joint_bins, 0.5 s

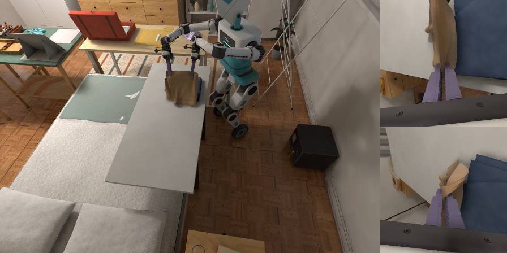R joints 74 43 -68 82 -74 62 64, 595 -106 964, 23 68 -69, -46 -55 -69, 7. L joints 107 -6 -102 92 -96 101 61, 450 -9 965, 42 37 -83, -43 -73 -54, 7. Torso joints 335. Base. Camera 1036 1185 2039, -25 -55 -80, -89 46 -4

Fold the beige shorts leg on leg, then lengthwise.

128 125 128 126 128 127 126 11 128 131 128 130 128 128 130 11 128 128 128 125
